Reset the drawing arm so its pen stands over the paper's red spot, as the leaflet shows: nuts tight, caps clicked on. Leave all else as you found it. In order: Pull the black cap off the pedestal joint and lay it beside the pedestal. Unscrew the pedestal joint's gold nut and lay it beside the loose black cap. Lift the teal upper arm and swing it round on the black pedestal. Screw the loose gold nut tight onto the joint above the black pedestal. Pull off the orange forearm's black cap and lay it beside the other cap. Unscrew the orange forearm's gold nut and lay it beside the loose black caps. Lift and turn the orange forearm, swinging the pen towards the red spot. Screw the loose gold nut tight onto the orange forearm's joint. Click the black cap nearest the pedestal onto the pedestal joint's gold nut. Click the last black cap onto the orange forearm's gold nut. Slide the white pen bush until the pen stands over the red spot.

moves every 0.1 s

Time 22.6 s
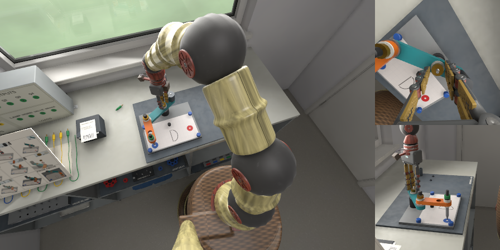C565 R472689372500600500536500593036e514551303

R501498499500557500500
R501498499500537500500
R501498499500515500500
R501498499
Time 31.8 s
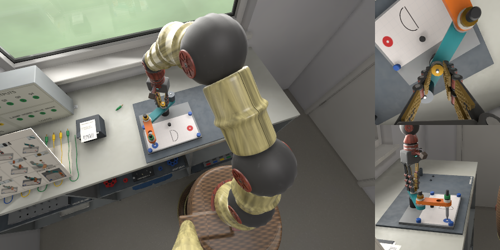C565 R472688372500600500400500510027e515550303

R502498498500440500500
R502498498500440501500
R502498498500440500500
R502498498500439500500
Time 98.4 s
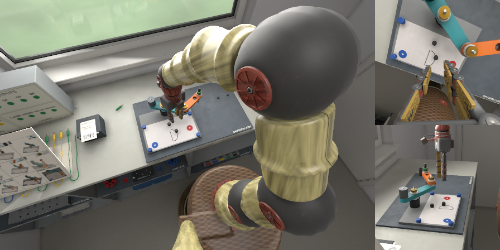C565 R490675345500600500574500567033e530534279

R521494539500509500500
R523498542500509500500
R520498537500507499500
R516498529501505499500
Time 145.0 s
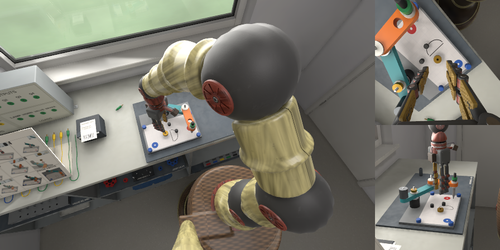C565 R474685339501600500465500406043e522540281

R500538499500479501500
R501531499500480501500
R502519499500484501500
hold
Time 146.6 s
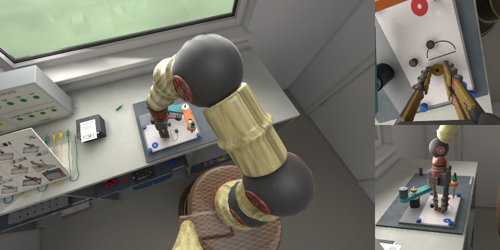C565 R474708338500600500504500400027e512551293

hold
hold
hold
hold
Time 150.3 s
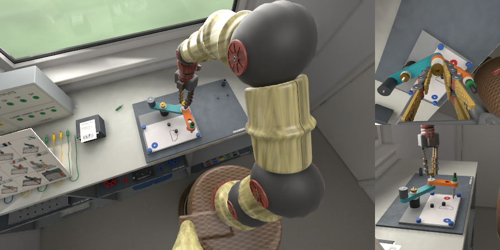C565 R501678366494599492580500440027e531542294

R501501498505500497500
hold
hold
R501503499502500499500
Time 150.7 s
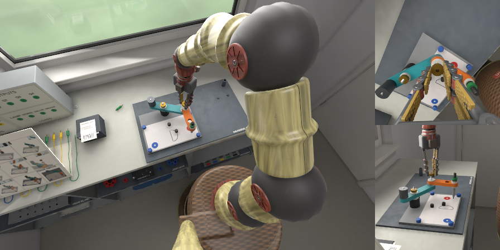C565 R501679366498600497580500440027e531541293

R501508499503501498500
R500510498503507498500
R501508499501517499500
R501503499500534500500
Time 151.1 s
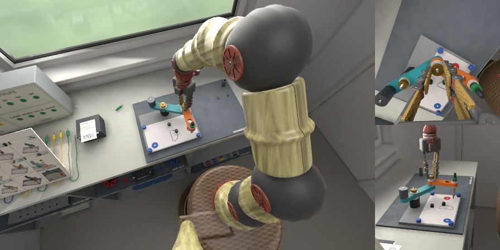C565 R501683365500600500574500432027e530542293

R501500499500548500500
R501500499500556500500
R501500499500558500500
R501500499500558500500
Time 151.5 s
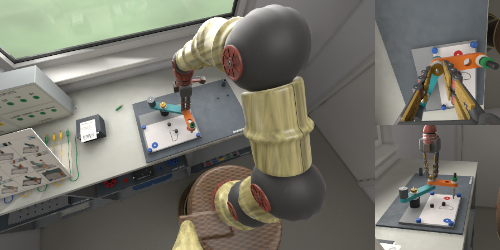C565 R501683366500600500512500401027e530542294

R501500499500558500500
R501500498500558500500
R501500498500558500500
R501500498500558500500
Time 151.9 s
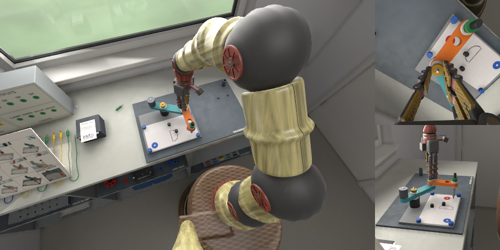C565 R501683366500600500445500416027e530542293

R501500498500558500500
R501500498500558500500
R501500498500558500500
R501500498500558500500
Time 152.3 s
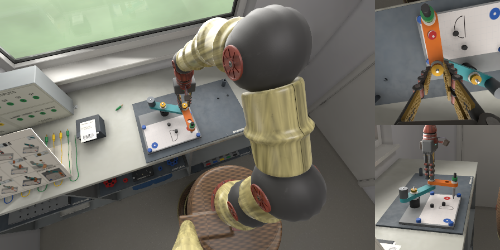C565 R501683366500600501400500490027e530542293

R501500498500558500500
R500500498499558500500
R500500498499558500500
R500500498499558500500
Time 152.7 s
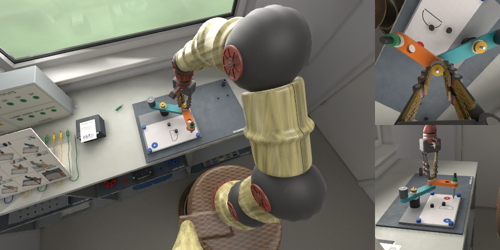C565 R501683366500600500423500564027e530542293

R500500498500558500500
R500500498500558500500
R499500498499558500500
R499499499499558500500
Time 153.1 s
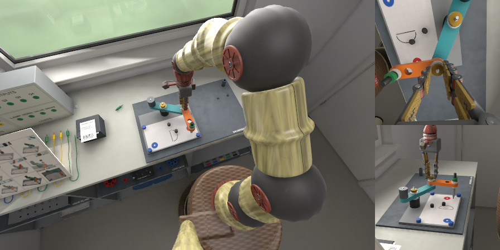C565 R501683366500600500492500600027e530542293

R499499499500558500500
R499499499500558501500
R499499499500556501500
R499496499500544501500
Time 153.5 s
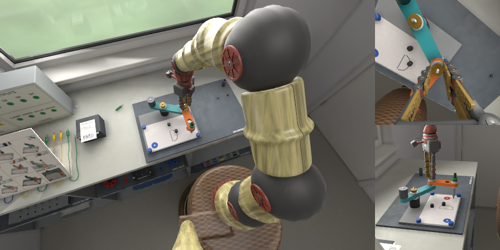C565 R501683365501600500558500582027e529543294

R499494500500529501500
R500493500500514501500
hold
hold
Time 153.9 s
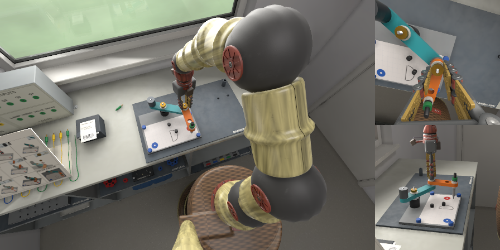C565 R501683365501600500582500557027e530542293

R500496500
R500498500500501501514
R500499500500501501509
hold
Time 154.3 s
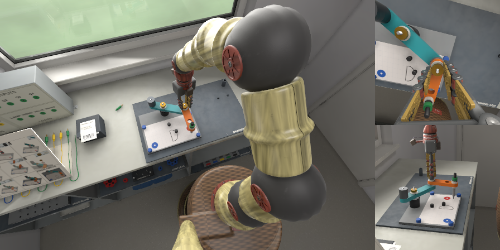C565 R501683365500600500583500556029e530542293

hold
hold
hold
R501498499500496500500
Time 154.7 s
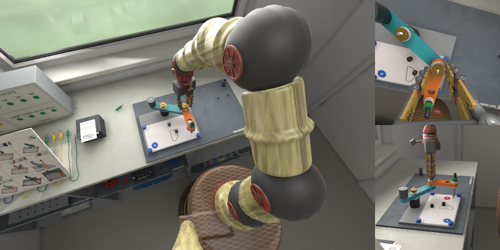C565 R501683365500600500583500556036e530542293

R501498499500476500500
R501498499500455500500
R501498499500442500500
R501498499500440500500
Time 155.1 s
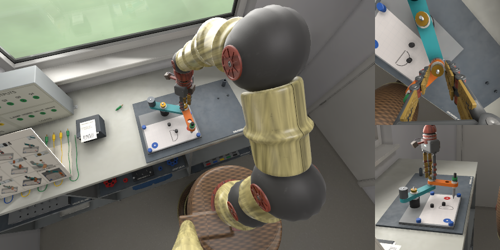C565 R501683365501600500545500589036e530542294

R501499499500440501500
R501499499500440501500
R501498499500439501500
R501498499501439500500
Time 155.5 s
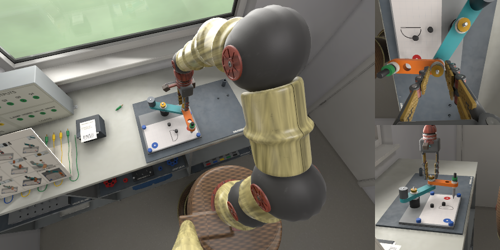C565 R501683365500600500454500589036e530542293

R502498499501440500500
R502499498500440500500
R501498499500440500500
R501498499500440500500
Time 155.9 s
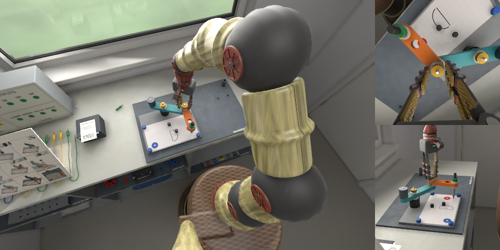C565 R501683365500600500404500526036e530542293

R501498499500439500500
R501499499500439500500
R501499499500440500500
R501498499500440500500
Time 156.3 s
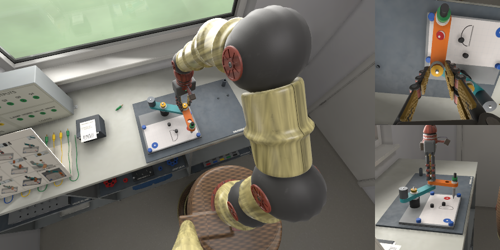C565 R501683365500600500416500446036e530542293

R501498499500440500500
R501498499500440501500
R501499499500439501500
R502498499500439500500
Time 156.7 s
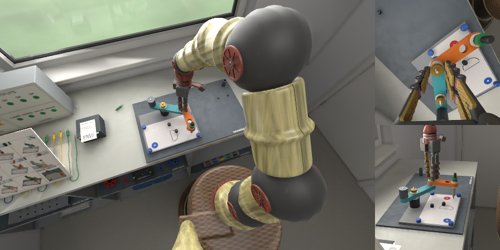C565 R501683365499600500473500404036e530542293

R502498500501440500500
R501498500501440500500
R501499499500440500500
R501499499500439500500
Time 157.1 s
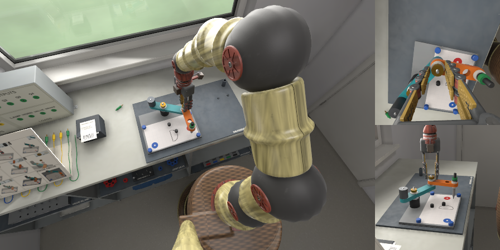C565 R501683365500600500562500422036e530543293

R501498499500439500500
R501498499500440501483
R501498499500440501500
R501499499500444500500
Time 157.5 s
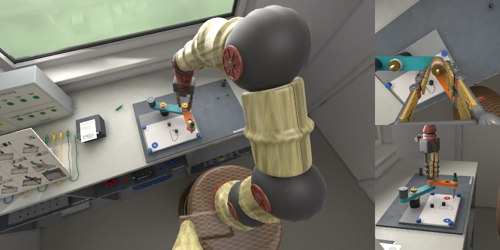C565 R501683365500600499600500493036e530543294

R501498499501463500500
R501498499500484500500
hold
hold
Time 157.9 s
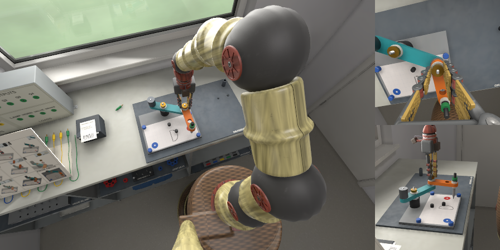C565 R501683365500600499599500517028e530543293

hold
hold
R501498498500523500500
R501498498500547500500
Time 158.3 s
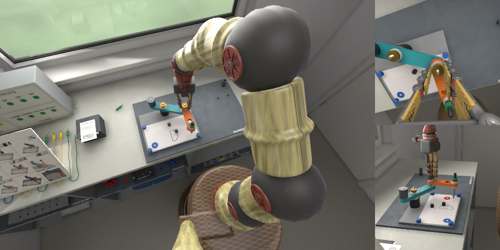C565 R501683365500600500600500498027e530543293

R501498498500560500500
R501498498500561500500
R501498498500561500500
R501498498500561500500
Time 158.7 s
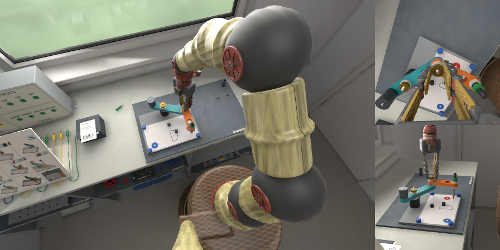C565 R501683365500600500565500424027e530543293

R501498498500561500500
R501498498500561500500
R500498498500561500500
R500498499499561500500
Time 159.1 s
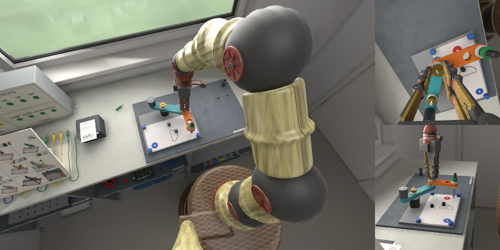C565 R501683365500600500498500400027e530542293

R500498499499561500500
R500498499500561500500
R500498499500560501500
R500498499500560501500
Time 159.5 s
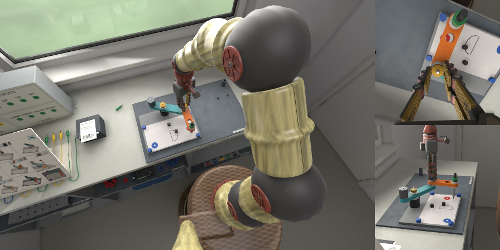C565 R501683365500600500418500442027e530543293

R500498499500561500500
R500498499500561500500
R500498500500561500500
R500498500500561500500
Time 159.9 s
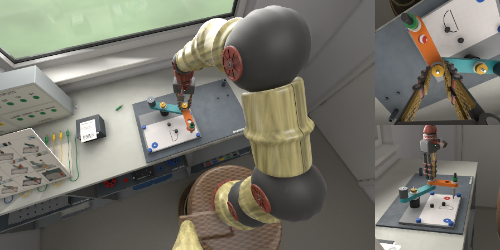C565 R501683365500600500402500522027e530543293

R500498500500561500500
R500498500501561500500
R500498500500561500500
R500498500500561500500
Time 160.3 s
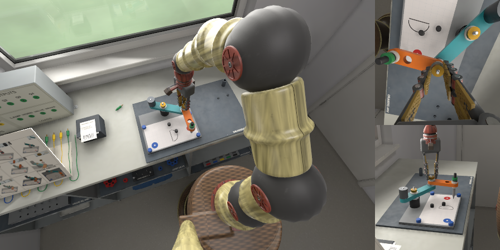C565 R501683365500600500442500582027e530543294

R500498500500561500500
R501498500500561500500
R501498500500561500500
R501498500500560500500
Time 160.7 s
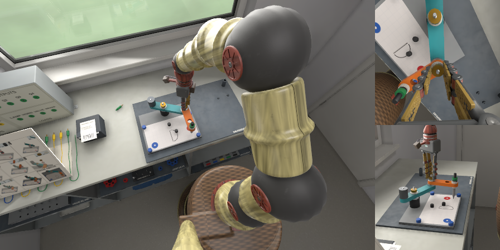C565 R501683365500600500532500595027e530543293

R501498500500560500500
R501498500500557500515
R501498499500538500509
hold
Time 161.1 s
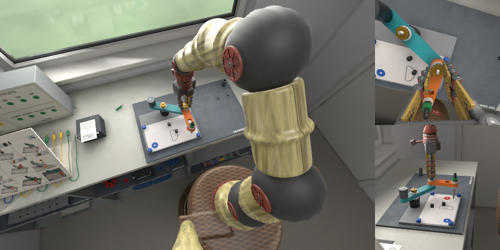C565 R501683365500600500583500556027e530543293

hold
hold
hold
R501499499500496500500
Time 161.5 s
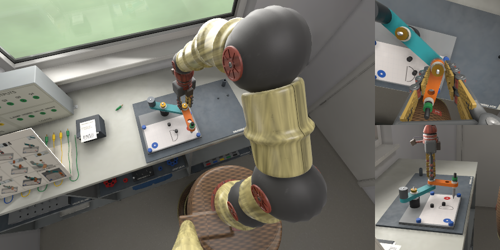C565 R501683365500600500583500556036e530543293

R501499499500477500500
R501499499500455500500
R501498499500443500500
R501498499500440500500
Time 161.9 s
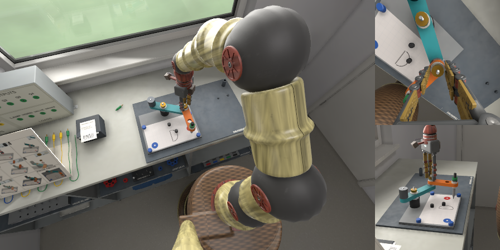C565 R501683365500600500536500593036e530543293

R502498499500440500500
R502498499500439500500
R501499499500439500500
R501499499500439500500
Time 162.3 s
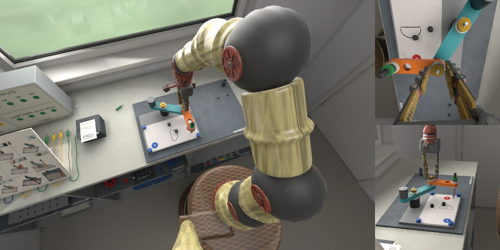C565 R501683365500600500464500593036e530543293

R501499499500440500500
R501498499500440501500
R501498499500440501500
R502498499500440500500
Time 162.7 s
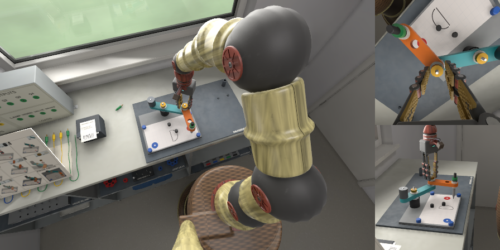C565 R501683365500600500404500526036e530543293

R502498499500440500500
R501498499500439500500
R501498499500439500500
R501499499500440500500
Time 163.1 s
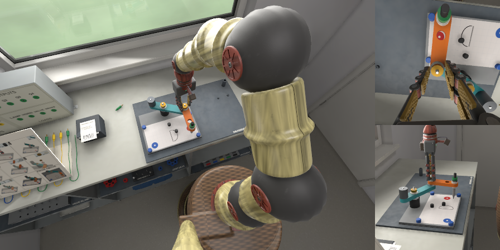C565 R501683365500600500416500446036e530543293

R501499499500440500500
R501499499500440501500
R501498499500439501500
R501498499501440501500
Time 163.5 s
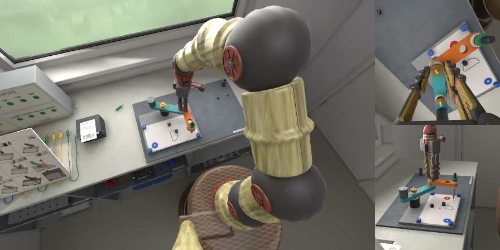C565 R501683365500600499484499401036e530543294

R501498500501440500500
R501498499500440500500
R501498499500439500500
R501499499500439500500
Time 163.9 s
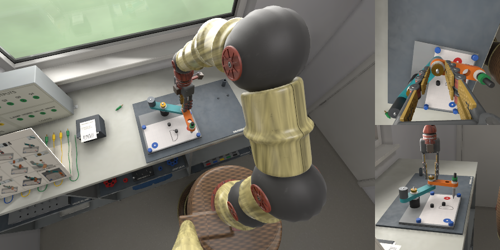C565 R501683365500600499554500416036e530543294

R502499499501440500500
R501498499500440501483
R501498499500440501500
R501498499500443500500
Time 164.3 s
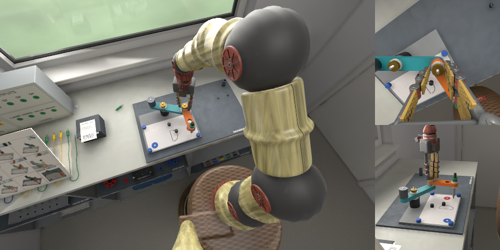C565 R501683365500600500600500493036e530543294

R501499499500463500500
R501498499500484500500
hold
hold
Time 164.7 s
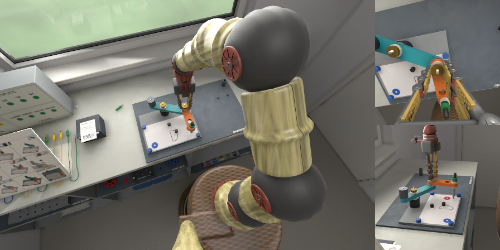C565 R501683365501600499599500517028e530543294

hold
hold
R501498500500524500500
R501498500501547500490
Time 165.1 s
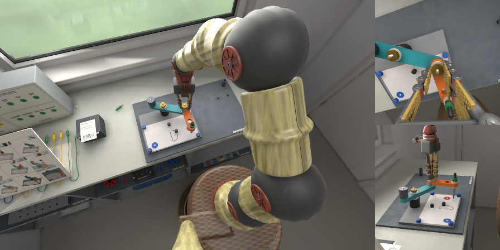C565 R501683365500600499600500497027e530543294

R501498499501560500500
R501498499500561500500
R501498499500561500500
R501498499500560500500
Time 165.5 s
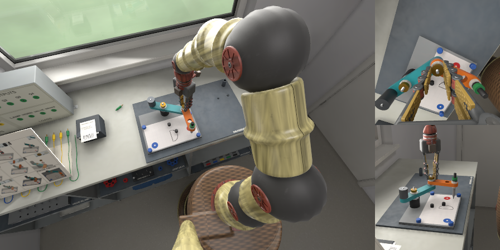C565 R501683365500600500565500424027e530543293

R501498499500560500500
R501498499500561500500
R501498499500561500500
R501498499500560500500
